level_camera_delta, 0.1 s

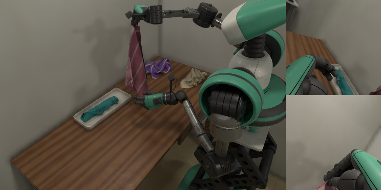R -52 399 1056, -31 82 49, -18 -56 81, 0, tips 16 46 125, 27 48 125, 6 47 125, -10 43 56, -22 42 51. L -39 718 900, -58 34 74, 79 1 62, 40, tips 15 -19 124, 24 -74 125, 6 -74 125, -10 -40 66, -21 -39 59. Base. Camera 1708, -2 62 78, 100 4 0

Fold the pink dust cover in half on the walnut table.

R500500500t503530485i492487494m499487492r500500500l501499500 L500500500500500500501t500500500i500499500m500500500r500500500l500500500 B500500500
